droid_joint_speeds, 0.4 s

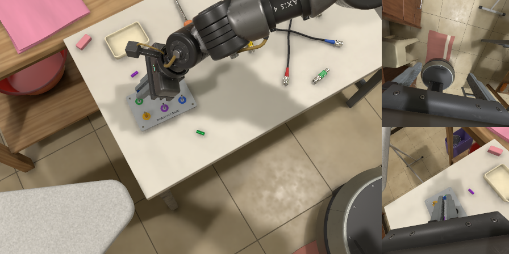R joints -52 121 23 67 -33 12 126, 622 -712 888, 54 -20 -82, -35 -94 0, 7. L joints 133 -9 -132 87 -42 44 -171, 528 -3 947, 0 0 -100, 0 -100 0, 110. Torso joints 592. Camera 674 -353 1671, -13 -28 -95, -87 49 -2

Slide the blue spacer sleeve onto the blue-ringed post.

[0.74, -0.41, -0.21, 0.85, -0.40, -0.54, -0.03, 1.00, -0.01, 0.00, -0.01, -0.01, 0.00, 0.01, -0.01, 0.00, 0.000]
